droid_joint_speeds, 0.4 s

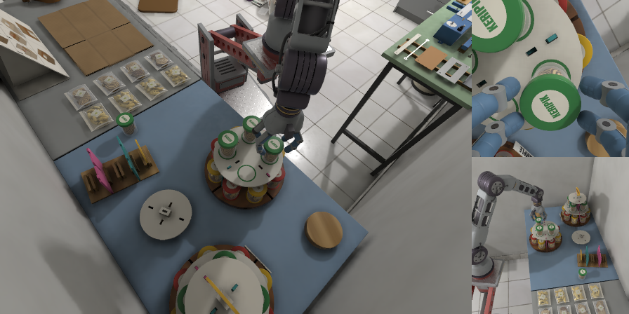R joints 38 27 105 0 48 -108, 712 -328 970, 1 -1 -100, 33 94 -1, 53, tips 19 -34 146, 18 35 146, -18 34 146, -18 -34 146. Torso joints 399. Base. Camera 971 -628 1543, -41 28 -87, 47 88 7

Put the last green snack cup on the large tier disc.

[0.08, -0.14, -0.08, 0.00, 0.21, -0.09, 0.58, -0.003, 0.001, 0.000, 0.000, 0.000, 0.000, 0.000, 0.000, 0.000, 0.000, 0.000, 0.000, 0.000, 0.000, 0.000, 0.000]
